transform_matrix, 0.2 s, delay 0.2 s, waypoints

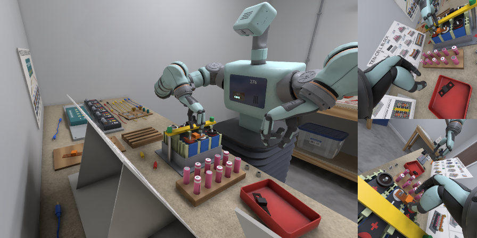R 444 52 140, -2 3 -100, -1 100 3, 17, tips 13 19 104, 13 60 105, 6 37 59. L 422 307 186, 0 0 -100, -75 67 0, 8, tips 13 -25 104, 14 -55 105, 6 -36 61. Base. Camera 822 482 378, -54 -77 -34, -82 57 2
right matrix: -1.000 -0.009 -0.019 0.444 -0.010 1.000 0.028 0.052 0.019 0.028 -0.999 0.140; gripper: 0.017; thumb: 0.013 0.019 0.104; index: 0.013 0.060 0.105; middle: 0.006 0.037 0.059
left matrix: -0.666 -0.746 0.000 0.422 -0.746 0.666 -0.001 0.307 0.001 0.000 -1.000 0.186; gripper: 0.008; thumb: 0.013 -0.025 0.104; index: 0.014 -0.055 0.105; middle: 0.006 -0.036 0.061
base: 0.000 0.000 0.000

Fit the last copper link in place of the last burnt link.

right matrix: -1.000 -0.007 -0.022 0.445 -0.007 1.000 0.026 0.052 0.022 0.027 -0.999 0.171; gripper: 0.014; thumb: 0.013 0.021 0.104; index: 0.013 0.058 0.105; middle: 0.005 0.037 0.063
left matrix: -0.668 -0.744 0.001 0.421 -0.744 0.668 0.002 0.307 -0.002 0.000 -1.000 0.186; gripper: 0.014; thumb: 0.012 -0.021 0.104; index: 0.013 -0.058 0.105; middle: 0.006 -0.036 0.063
